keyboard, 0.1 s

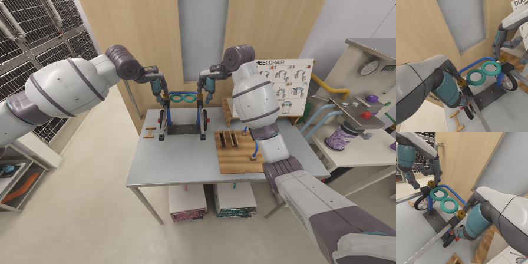R 30 409 620, -19 98 -7, -47 -3 88, 31, tips 21 24 153, 21 98 155, 9 54 93. L -166 407 609, 20 98 1, -12 4 -99, 30, tips 21 -24 153, 21 -96 155, 8 -54 93. Head -3 47. Camera 1537, 0 73 68, 100 0 0

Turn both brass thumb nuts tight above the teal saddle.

R> d1 w7 x5 index 0 -1 0 L> a5 w7 x2 index 1 1 -1
